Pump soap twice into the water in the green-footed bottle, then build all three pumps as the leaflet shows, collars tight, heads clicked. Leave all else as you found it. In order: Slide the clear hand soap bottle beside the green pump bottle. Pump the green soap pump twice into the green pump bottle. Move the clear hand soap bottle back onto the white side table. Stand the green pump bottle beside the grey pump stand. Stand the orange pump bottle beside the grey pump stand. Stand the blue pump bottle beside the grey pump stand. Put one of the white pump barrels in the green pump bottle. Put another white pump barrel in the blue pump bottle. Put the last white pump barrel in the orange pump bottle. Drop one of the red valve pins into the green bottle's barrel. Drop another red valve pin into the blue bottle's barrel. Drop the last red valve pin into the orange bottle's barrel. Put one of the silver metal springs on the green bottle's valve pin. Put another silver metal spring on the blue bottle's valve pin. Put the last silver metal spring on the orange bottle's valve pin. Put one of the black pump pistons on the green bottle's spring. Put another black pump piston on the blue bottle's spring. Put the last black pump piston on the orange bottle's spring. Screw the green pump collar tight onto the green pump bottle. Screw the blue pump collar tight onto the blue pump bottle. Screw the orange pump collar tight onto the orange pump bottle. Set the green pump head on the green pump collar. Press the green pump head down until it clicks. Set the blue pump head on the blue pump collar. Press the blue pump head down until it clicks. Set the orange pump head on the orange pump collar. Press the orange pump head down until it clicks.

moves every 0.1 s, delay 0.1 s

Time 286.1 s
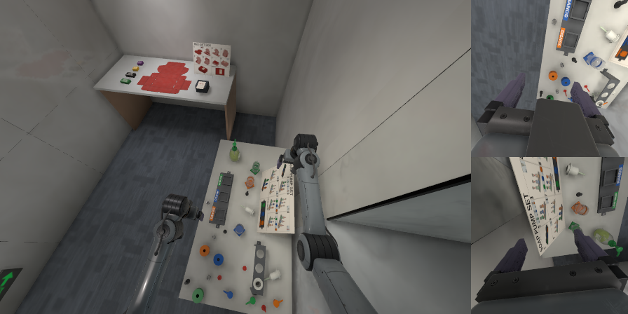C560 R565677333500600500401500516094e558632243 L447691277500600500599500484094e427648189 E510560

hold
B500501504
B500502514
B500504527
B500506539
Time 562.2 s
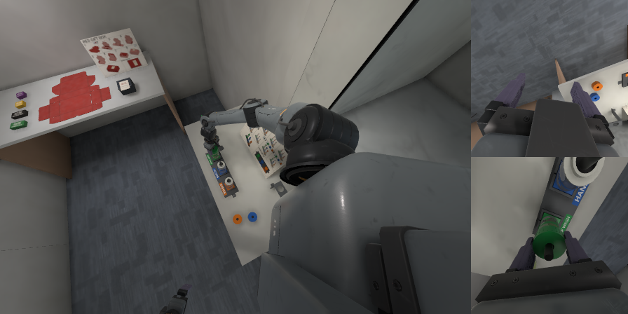C566 R461737370500600500437500422056e519624353 L448693186500600500518500598094e535650165 E420566

R500501500500510500500
hold
hold
hold
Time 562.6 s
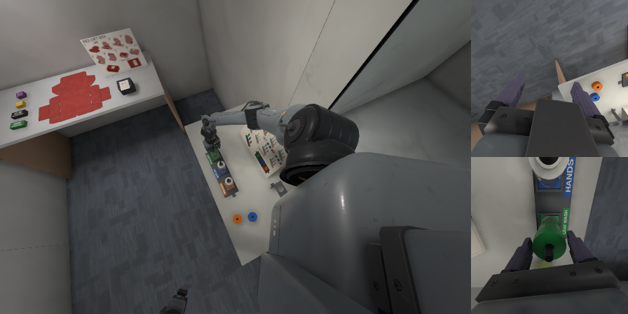C566 R461738370500600500419500441067e520626351 L448693186500600500518500598094e535650165 E420566

hold
R500500500500478500500
R500500500500457500500
R499500500500451500500
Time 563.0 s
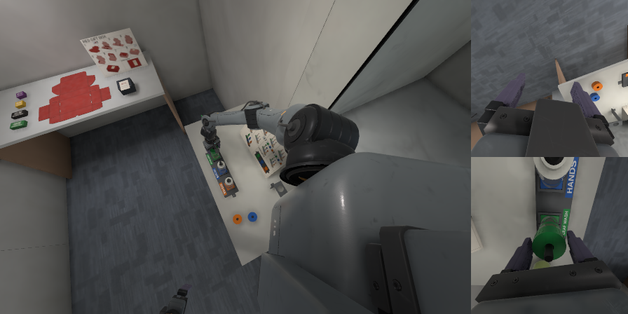C566 R461738370500600500428500431067e519625352 L448693186500600500518500598094e535650165 E420566

R500500500500450500500
R500500500500450500500
R500500500500450500500
R500500499500450500500
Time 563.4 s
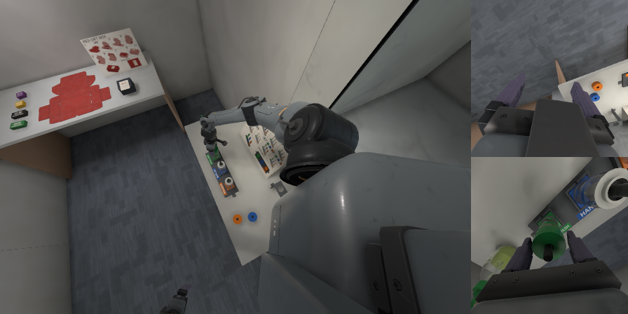C566 R461738370500600500506500400067e516621355 L448693186500600500518500598094e535650165 E420566

R500500500500450500500
R500500501500450500500e491489505
R500499500500450500500
R500499500500450500500
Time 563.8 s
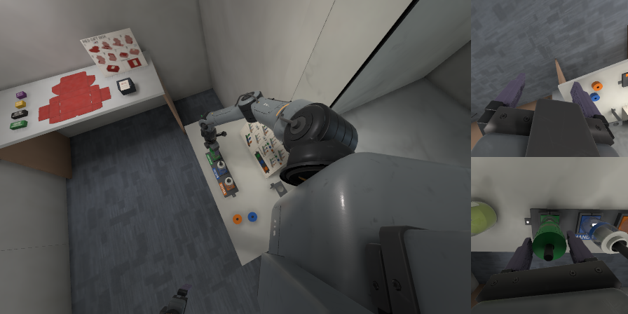C566 R461738370500600500567500426067e514618357 L448693186500600500518500598094e535650165 E420566

R501500500500450499500
R500500500500451500500
R500500499499450500500
R501500500500450500500
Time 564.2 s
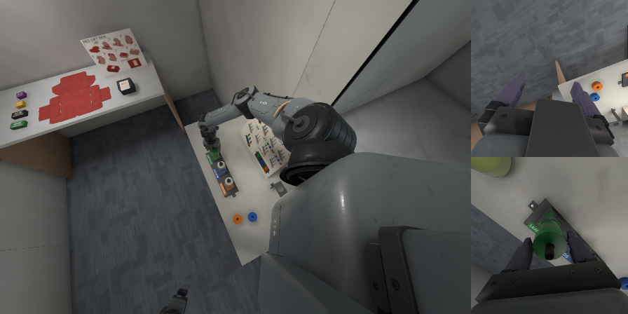C566 R461738370500600500600500503067e510614358 L448693186500600500518500598094e535650165 E420566

R499500500500450500500
R500500500500450500500
R500500500500450500500
R500500501500450500500
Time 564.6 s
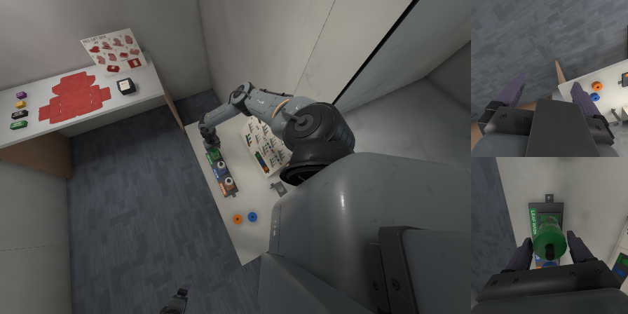C566 R461738370500600500576500565067e508611359 L448693186500600500518500598094e535650165 E420566

R500500500500450500500
R500500500500450500500
R500500500500450500500
R500500500500450500500
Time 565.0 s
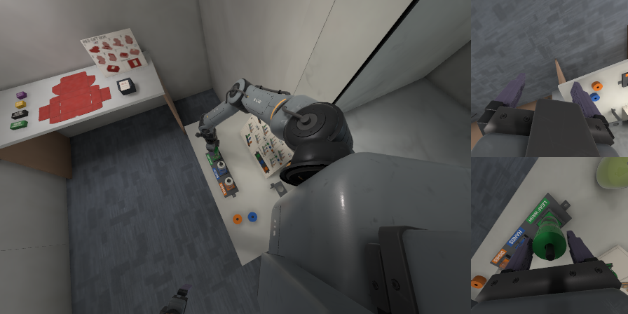C566 R461738370500600500508500600067e505608359 L448693186500600500518500598094e535650165 E420566

R500500500500450500500e488491499
R500500500500450500500
R499500500500450500500
R500500500500451499500
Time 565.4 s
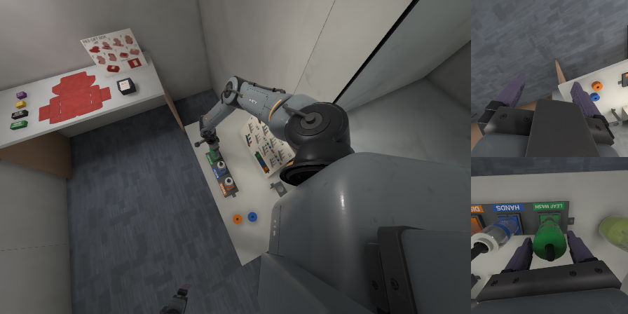C566 R461738370500600500436500577067e500605359 L448693186500600500518500598094e535650165 E420566

R499500500500454500500
R499500500500471500500
R501500500
hold
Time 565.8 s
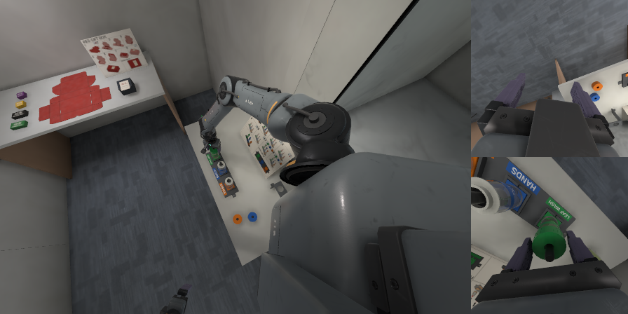C566 R461738370500600501403500525067e497602358 L448693186500600500518500598094e535650165 E420566

R500500500500501500493
hold
hold
hold
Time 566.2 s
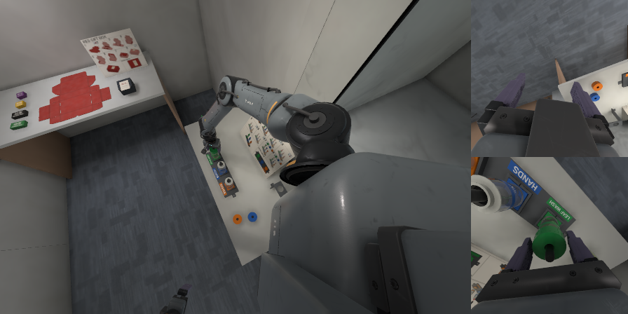C566 R461738370500600501403500524067e497602358 L448693186500600500518500598094e535650165 E420566

R500500500500500500493
hold
R500500500500500500493
hold
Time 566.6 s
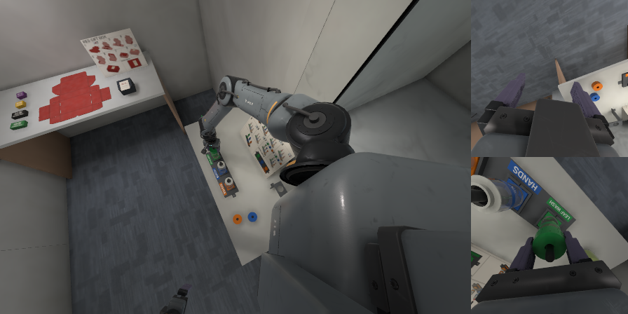C566 R461738370500600501403500524057e497602358 L448693186500600500518500598094e535650165 E420566

R500500500500503500500
R500500500500522500500
R500500500500543500500
R500500500500552500500
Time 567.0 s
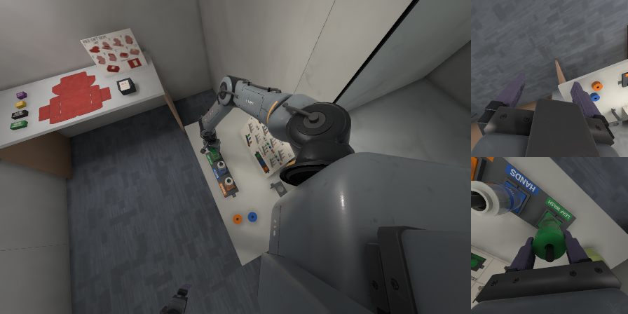C566 R461738370500600500407500538056e497603358 L448693186500600500518500598094e535650165 E420566

R500500500500553501500
R500500500500553501500
R500500500500553500500
R500500500500553500500
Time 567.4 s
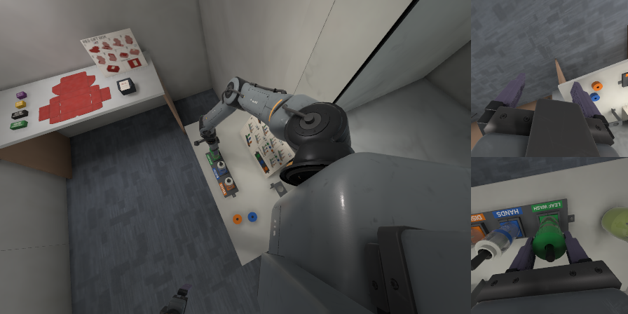C566 R461738370500600500463500593056e502606359 L448693186500600500518500598094e535650165 E420566

R500500500500553500500
R500500500500553501500
R500500500500553500500
R500500500500553500500
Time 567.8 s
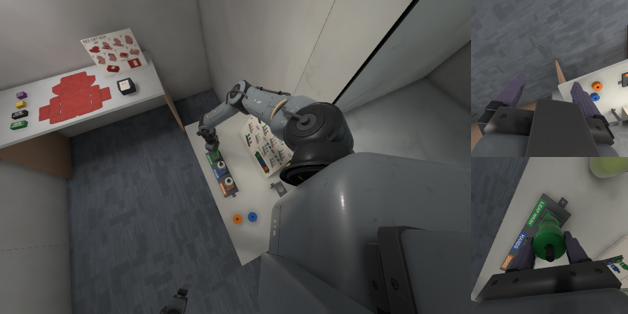C566 R461738370500600500552500586056e507611359 L448693186500600500518500598094e535650165 E420566

R499500500500553500500
R500500500500553500500
R500500500500553500500
R499500500501553500500
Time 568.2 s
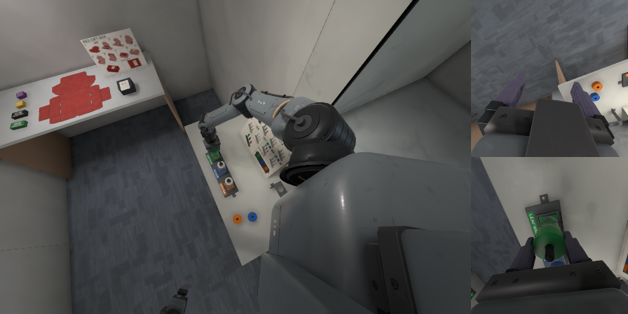C566 R461739370500600500595500531056e510614358 L448693186500600500518500598094e535650165 E420566

R499500500500553500500e505506498
R500501500500553500500
R500500500500553500500
R500500500501553500500
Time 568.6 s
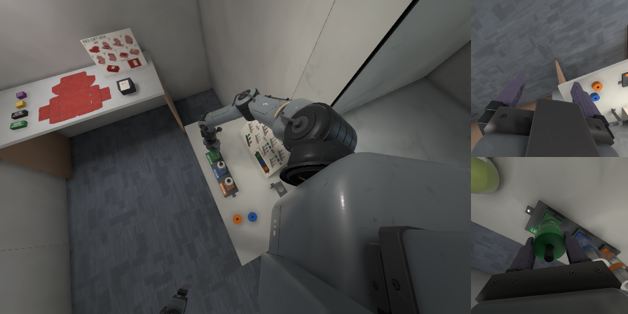C566 R461738370500600500587499452056e512617357 L448693186500600500518500598094e535650165 E420566

R500501500500553500500
R500501500500553500500
R500500500500553500500
R500500500500553500500
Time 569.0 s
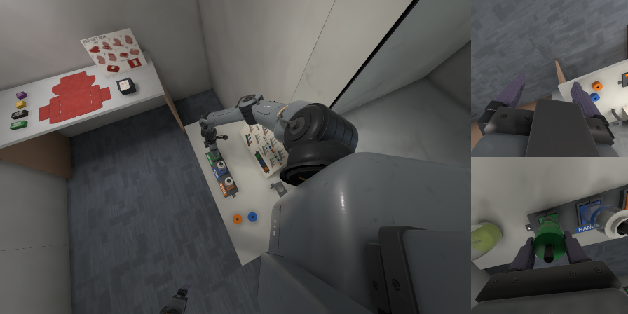C566 R461739370500600500524500403056e516621355 L448693186500600500518500598094e535650165 E420566

R500501500500551500500
R499501500500543500504
R499501501500535501500
R500501500500529500500e502502498
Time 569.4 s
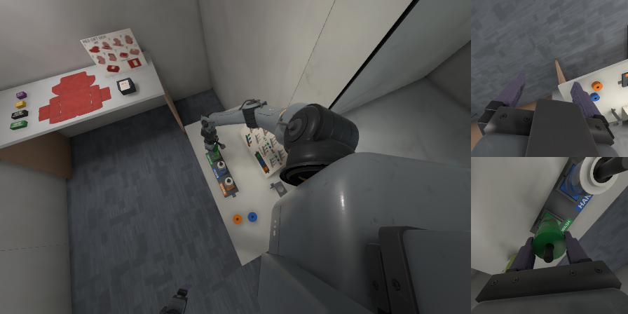C566 R461739370501600500456500410057e518625352 L448693186500600500518500598094e535650165 E420566

R501501499499523500500
R500500499500514500500
hold
hold
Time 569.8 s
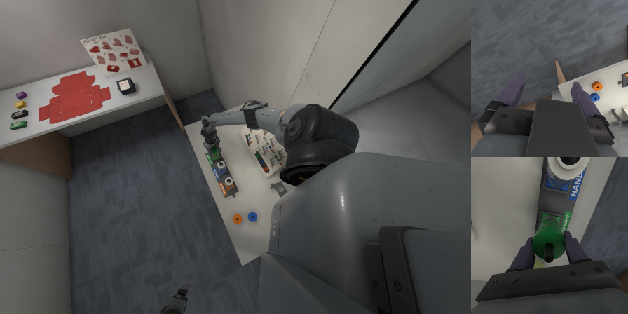C566 R461739370500600500431500427056e519625352 L448693186500600500518500598094e535650165 E420566

R500500500
R500500500500503500504
hold
hold
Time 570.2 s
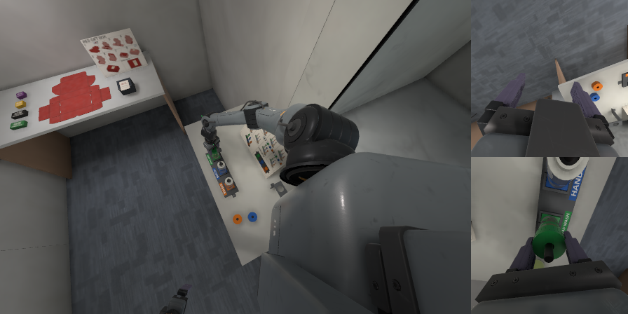C566 R461739370500600500431500427056e519625352 L448693186500600500518500598094e535650165 E420566

hold
R500500500500518500500
R500500500500531500500
R499500500500526500504
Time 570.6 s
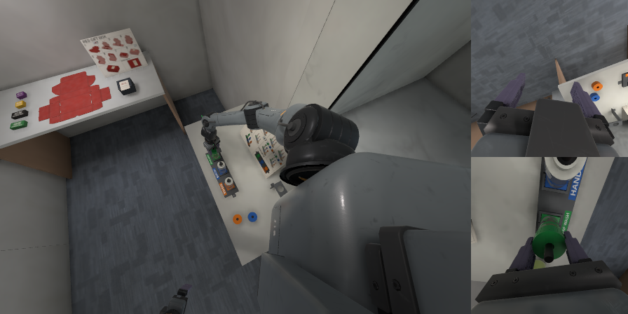C566 R461739370500600500426500433057e519626351 L448693186500600500518500598094e535650165 E420566

hold
hold
hold
hold
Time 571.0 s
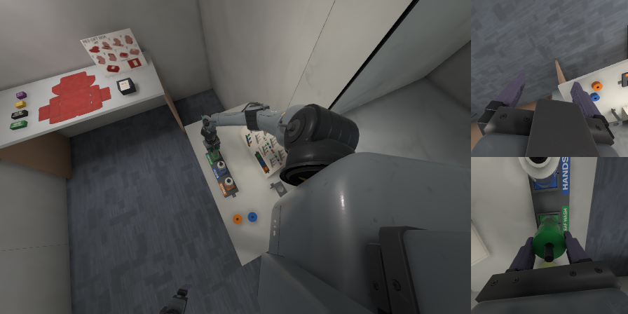C566 R461739370500600500414500449057e520627350 L448693186500600500518500598094e535650165 E420566

hold
hold
hold
R500501499500518500500
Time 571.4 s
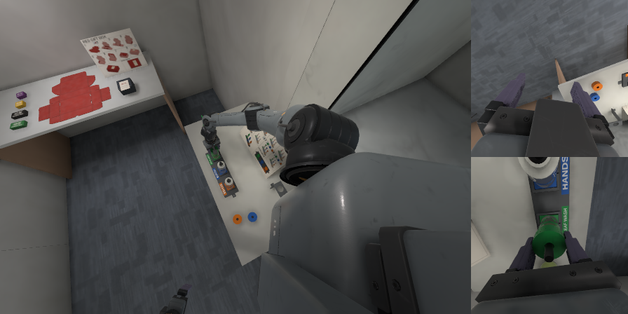C566 R461739370500600500414500449056e520627350 L448693186500600500518500598094e535650165 E420566

R500501499500531500500
R500501499500524500500
hold
hold
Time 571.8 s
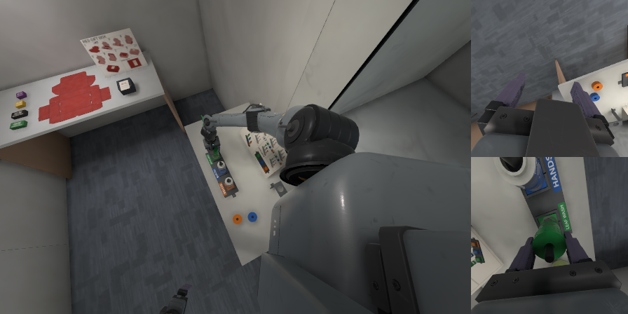C566 R461739370500600500404500473057e521628349 L448693186500600500518500598094e535650165 E420566

hold
hold
R500501500500504500512
hold
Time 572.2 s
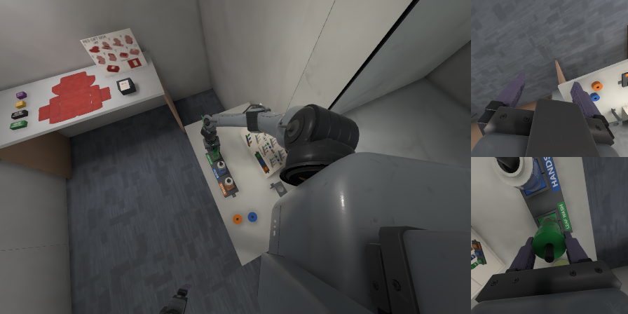C566 R461739370500600500403500474056e521628349 L448693186500600500518500598094e535650165 E420566

hold
hold
hold
R500500500
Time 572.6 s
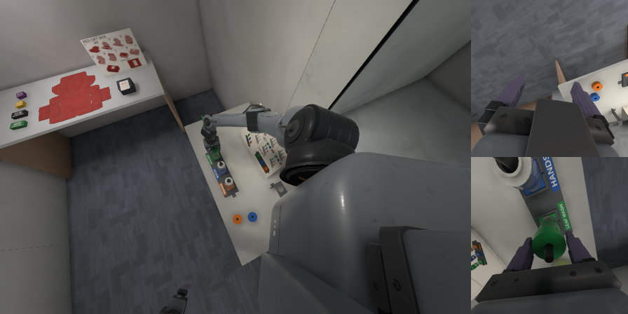C566 R461739370500600500403500476068e520629349 L448693186500600500518500598094e535650165 E420566

hold
hold
hold
hold
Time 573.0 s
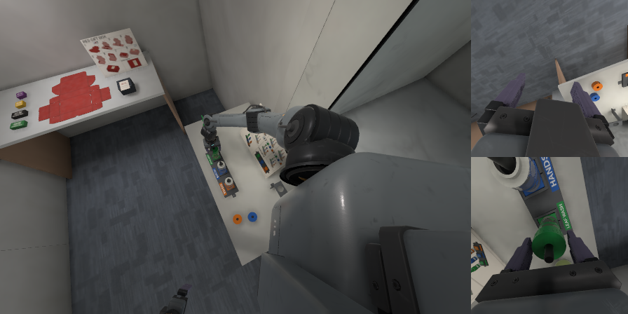C566 R461739370500600500403500477068e521629349 L448693186500600500518500598094e535650165 E420566

R500498500
R500488500
R500477500
R500470501
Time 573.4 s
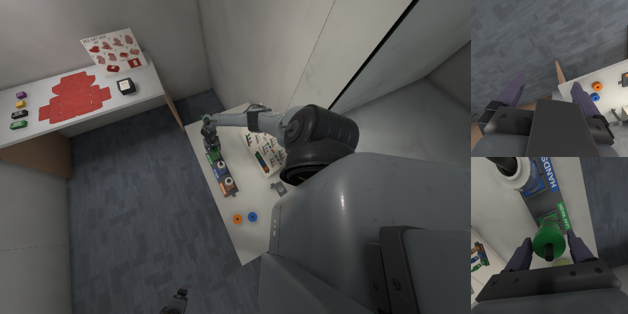C566 R461736370500600500403500478068e522628350 L448693186500600500518500598094e535650165 E420566

R500468500500499500508
R499472496500497500500
R498479490500494500500
R495490483499490500500
